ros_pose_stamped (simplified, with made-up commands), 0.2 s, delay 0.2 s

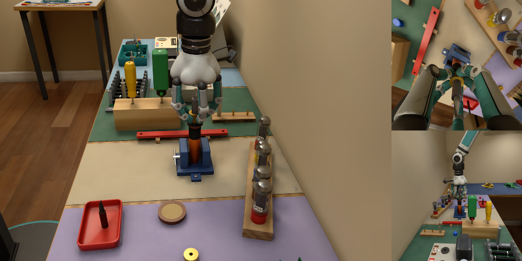R 590 -164 150, 0 0 -100, -53 -85 0, 23, tips 0 -20 146, 17 -10 145, 15 12 145, -6 18 145, -19 -2 145. Base. Camera 450 -775 506, 19 82 -54, 98 -22 2
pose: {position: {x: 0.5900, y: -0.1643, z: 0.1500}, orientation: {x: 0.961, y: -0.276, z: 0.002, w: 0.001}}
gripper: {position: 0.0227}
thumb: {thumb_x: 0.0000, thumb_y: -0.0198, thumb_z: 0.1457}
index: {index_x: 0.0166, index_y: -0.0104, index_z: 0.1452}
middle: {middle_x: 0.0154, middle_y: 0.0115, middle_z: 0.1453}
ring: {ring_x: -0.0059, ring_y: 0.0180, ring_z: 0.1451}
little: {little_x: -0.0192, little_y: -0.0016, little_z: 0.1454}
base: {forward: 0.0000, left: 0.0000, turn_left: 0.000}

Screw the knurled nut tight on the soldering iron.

pose: {position: {x: 0.5902, y: -0.1642, z: 0.1510}, orientation: {x: 0.942, y: -0.335, z: 0.002, w: 0.001}}
gripper: {position: 0.0072}
thumb: {thumb_x: 0.0000, thumb_y: -0.0085, thumb_z: 0.1395}
index: {index_x: 0.0044, index_y: 0.0038, index_z: 0.1362}
middle: {middle_x: -0.0026, middle_y: 0.0047, middle_z: 0.1360}
ring: {ring_x: -0.0058, ring_y: -0.0023, ring_z: 0.1353}
little: {little_x: 0.0000, little_y: -0.0073, little_z: 0.1354}
